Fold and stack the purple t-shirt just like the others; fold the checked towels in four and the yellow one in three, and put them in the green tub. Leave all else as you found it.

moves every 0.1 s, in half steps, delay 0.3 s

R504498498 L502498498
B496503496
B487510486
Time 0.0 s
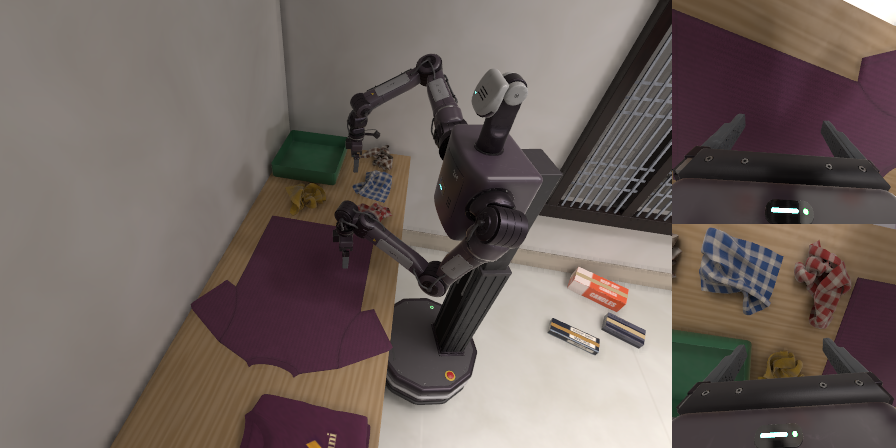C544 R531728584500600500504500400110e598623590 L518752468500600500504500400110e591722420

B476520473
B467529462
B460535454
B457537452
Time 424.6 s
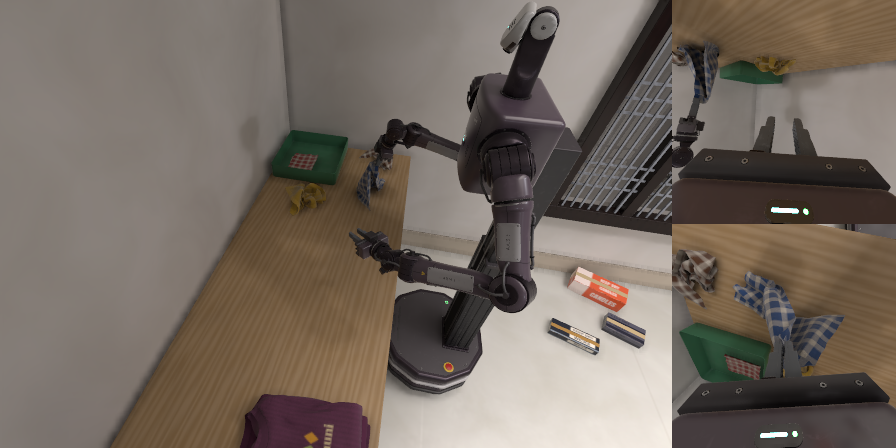C544 R555724584476593526510529405003e652692546 L527727475447526581416500445026e618675377

R455432456517472508500
R454434454517472508500
R453438453517472508500
R454440450517472508500
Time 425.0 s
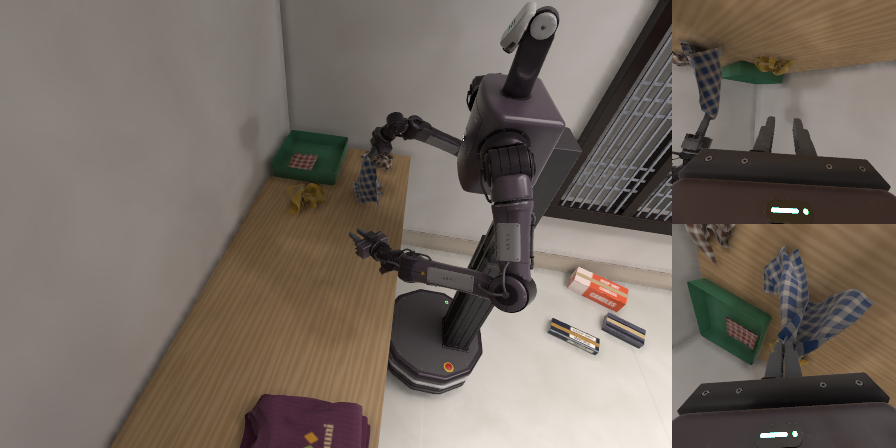C544 R545709575463588531527542414003e649691555 L527727475447526581416500445026e618675377

R454442448516470511500
R454446448516470511500
R456448449517472508500
R458450448515474509500
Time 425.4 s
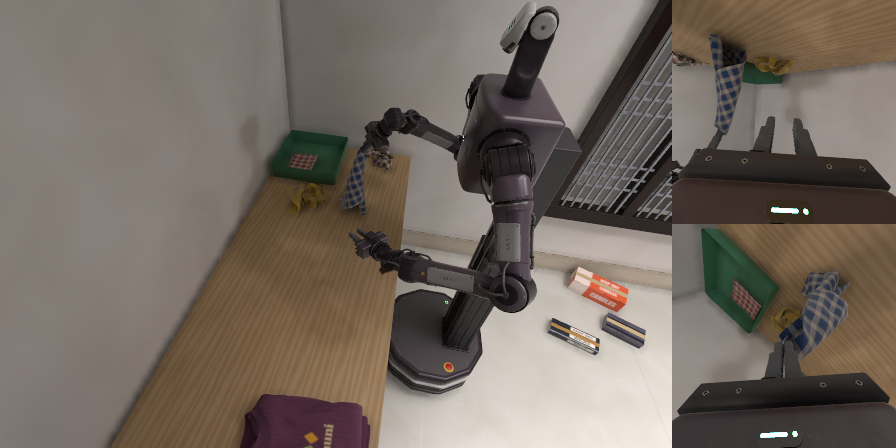C544 R534695565451581533542555428003e639690563 L526727475447526581416500445026e618675377

R458454444515474509500
R458456444515474509500
R458456444515474509500
R459458439514474507500
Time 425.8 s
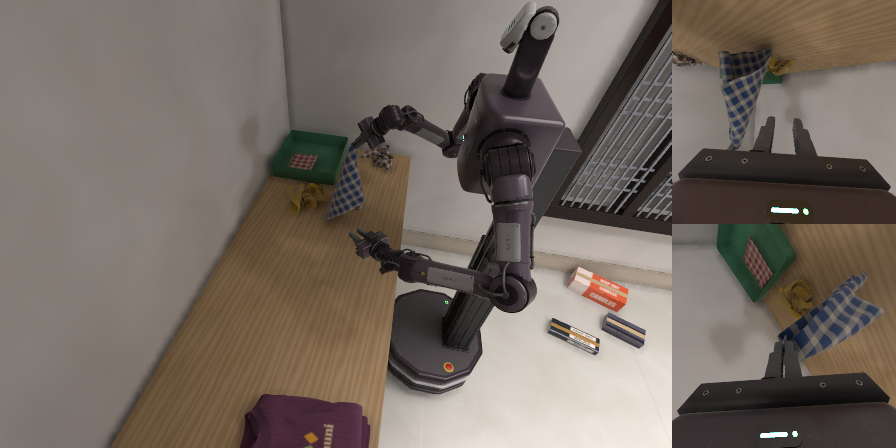C544 R524684553439573531551566445003e626688568 L527727475447526581416500445026e618675377

R460460439514474507500
R460462437515472509500
R462464438515474509500
R466470443512476508500
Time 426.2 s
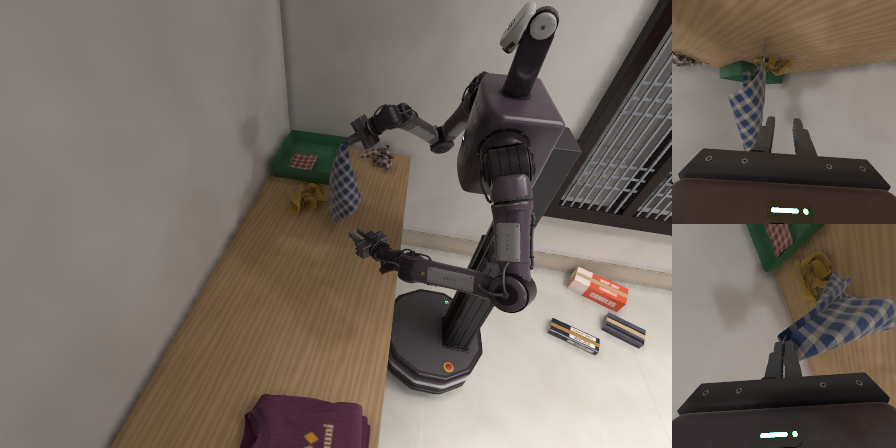C544 R514675540430566526556574464003e613684569 L527727475447526581416500445026e618675377

R473478453511480506500
R482484469508488503500
R491490484503492503500
R499496494
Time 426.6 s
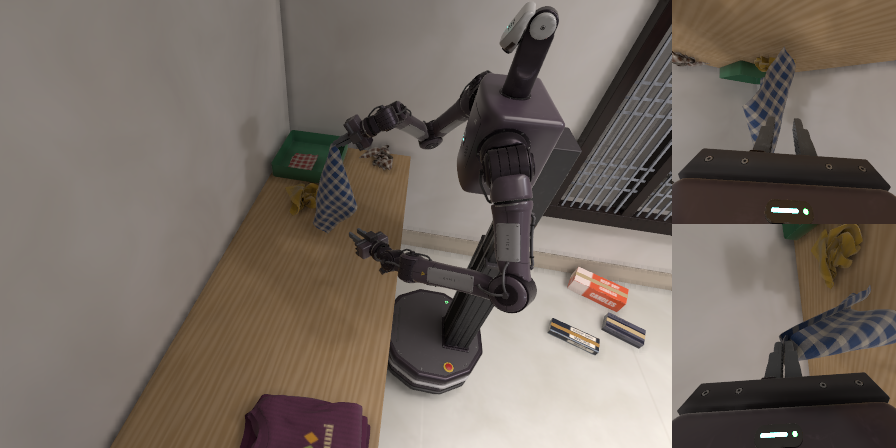C544 R505668526422559519557581483003e602679569 L526727475447526581416500445026e618675377

hold
hold
R503498501
hold
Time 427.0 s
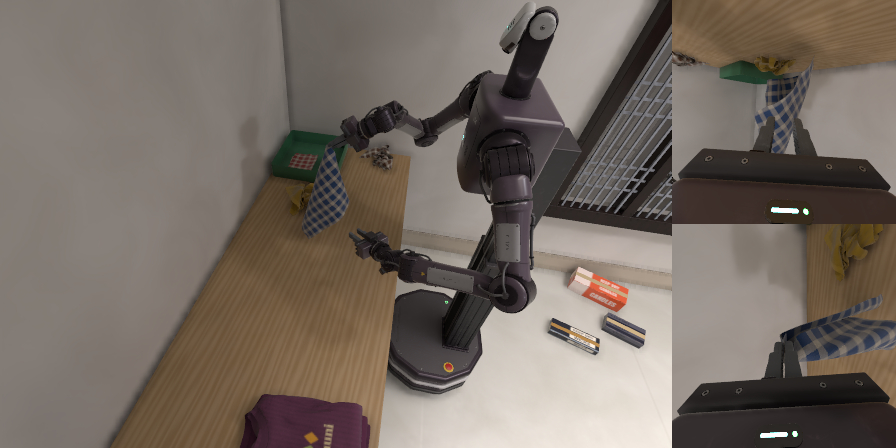C544 R503667523420557517556582488003e600678569 L527727475447526581416500445026e618675377

hold
hold
hold
hold
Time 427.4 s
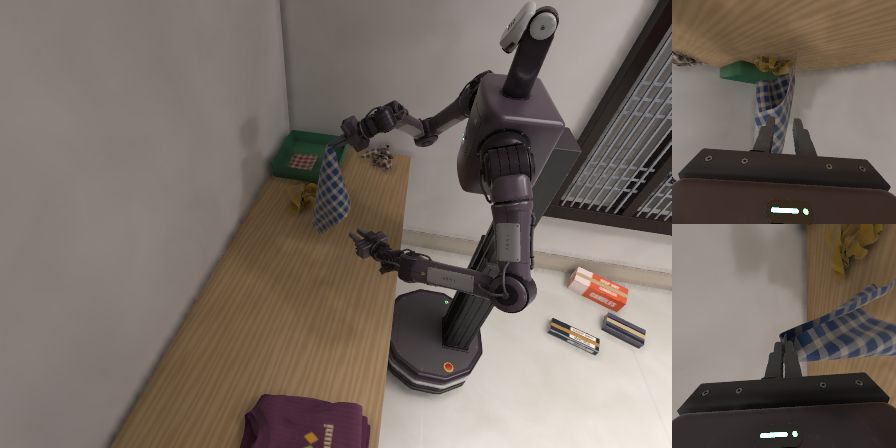C544 R503666523420557517556582488003e600678569 L527727475447526581416500445026e618675377

hold
hold
hold
hold
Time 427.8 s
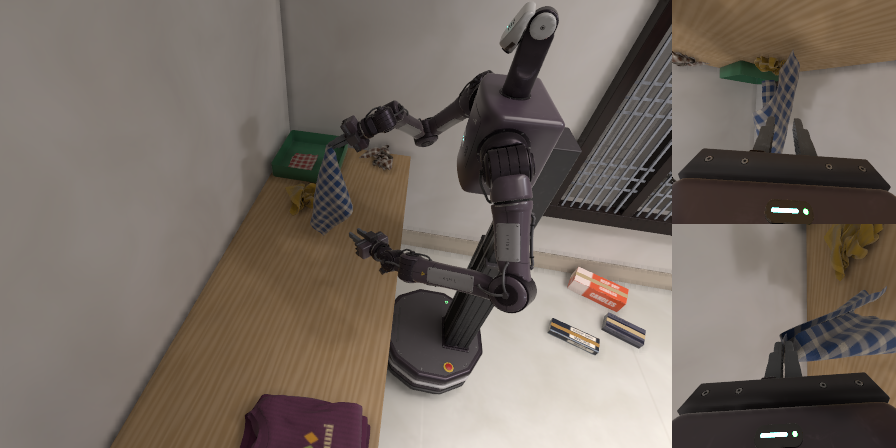C544 R503666523420557517556582488003e600678569 L527727475447526581416500445026e618675377

hold
hold
hold
hold
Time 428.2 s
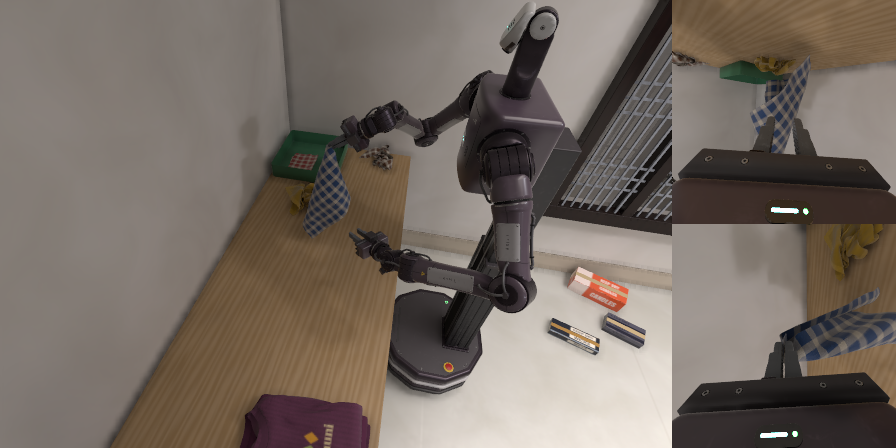C544 R503666523420557517556582488003e600678569 L527727475447526581416500445026e618675377

hold
hold
hold
hold
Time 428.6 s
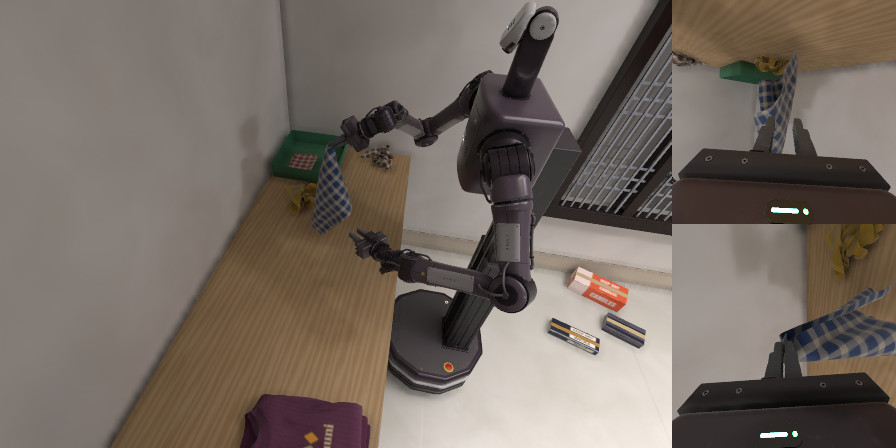C544 R503666523420557517556582488003e600678569 L527727475447526581416500445026e618675377

hold
hold
hold
hold
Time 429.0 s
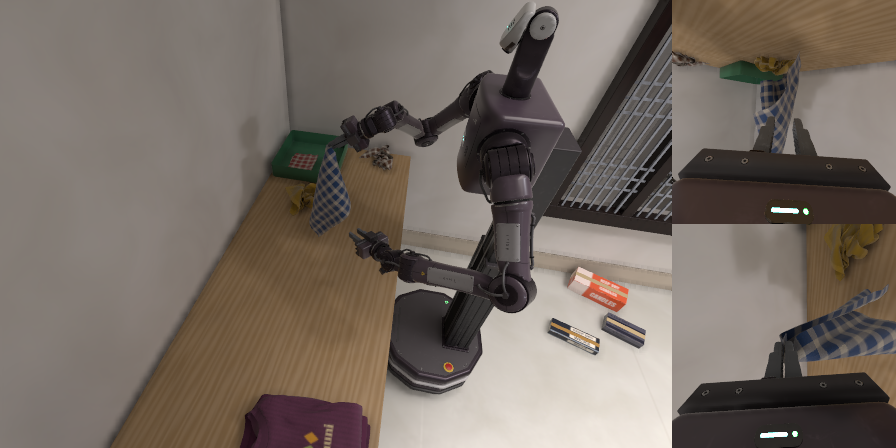C544 R503666523420557517556582488003e600678569 L527727475447526581416500445026e618675377

hold
hold
hold
hold
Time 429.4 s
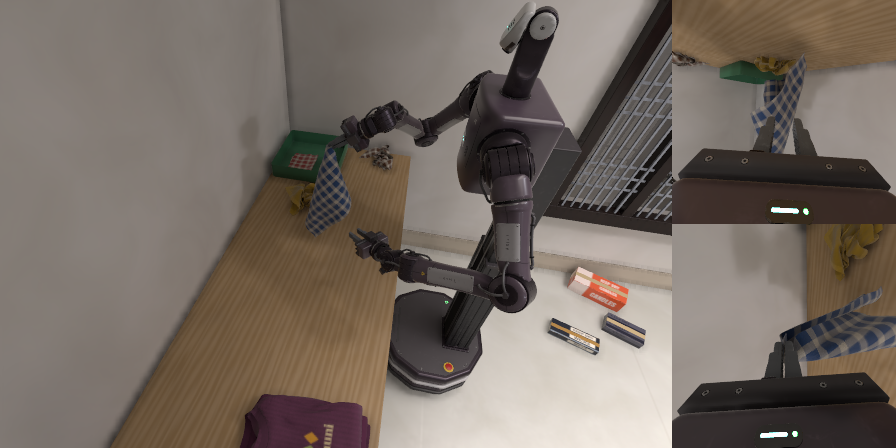C544 R503666523420557517556582488003e600678569 L527727475447526581416500445026e618675377

hold
hold
hold
hold
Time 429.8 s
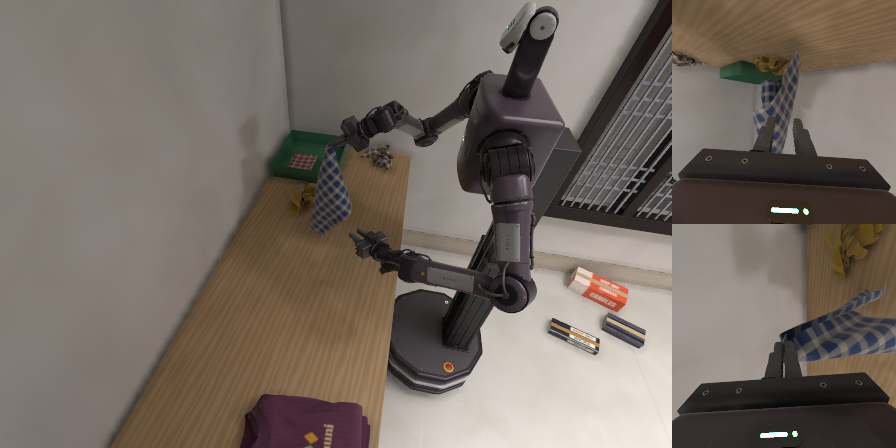C544 R503666523420557517556582488003e600678569 L527727475447526581416500445026e618675377

hold
hold
hold
hold
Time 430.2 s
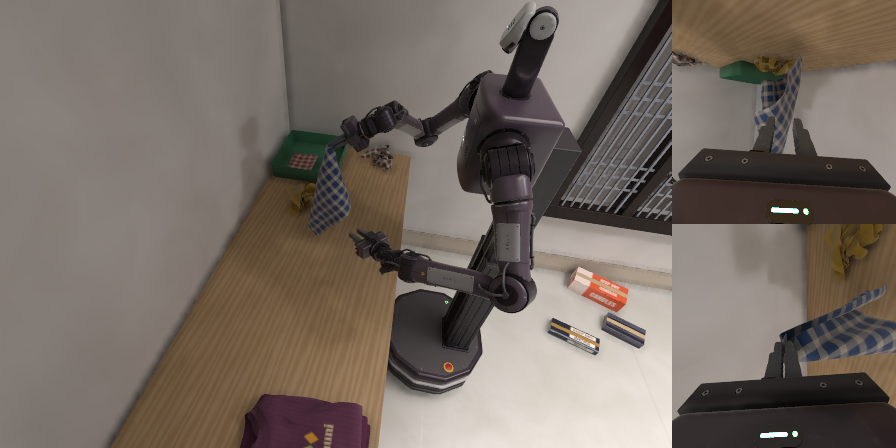C544 R503666523420557517556582488003e600678569 L527727475447526581416500445026e618675377

hold
hold
hold
hold
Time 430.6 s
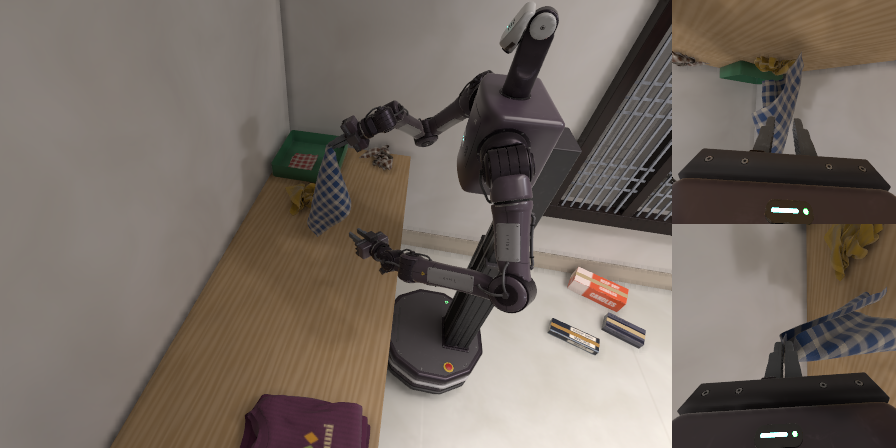C544 R503666523420557517556582488003e600678569 L527727475447526581416500445026e618675377

hold
hold
hold
hold
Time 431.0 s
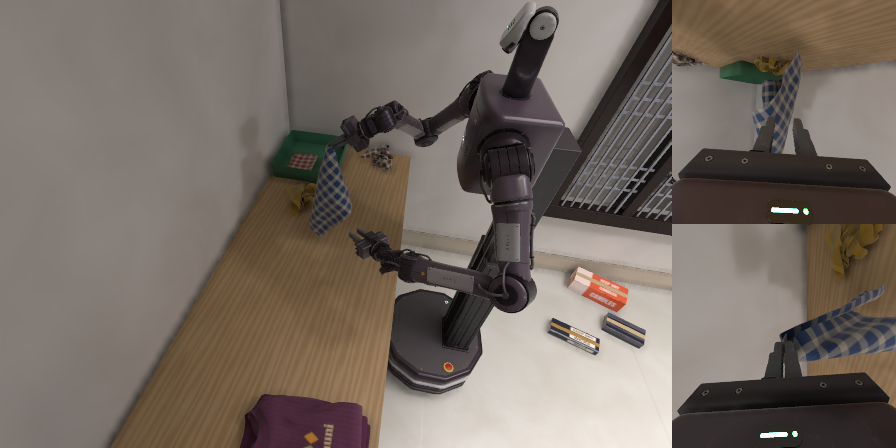C544 R503666523420557517556582488003e600678569 L527727475447526581416500445026e618675377

hold
hold
hold
hold
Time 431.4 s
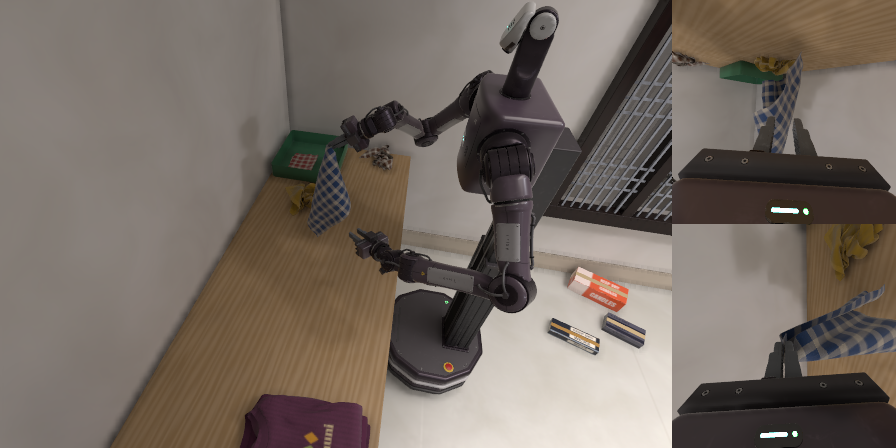C544 R503666523420557517556582488003e600678569 L527727475447526581416500445026e618675377

hold
hold
hold
hold
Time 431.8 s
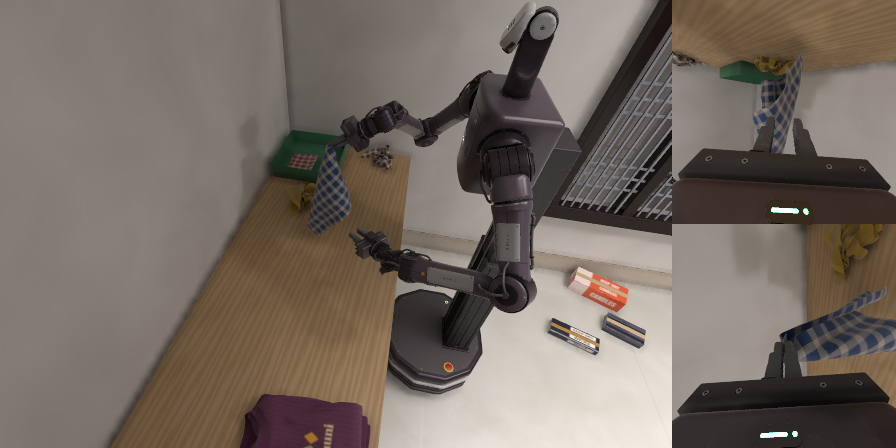C544 R503666523420557517556582488003e600678569 L527727475447526581416500445026e618675377

hold
hold
hold
hold
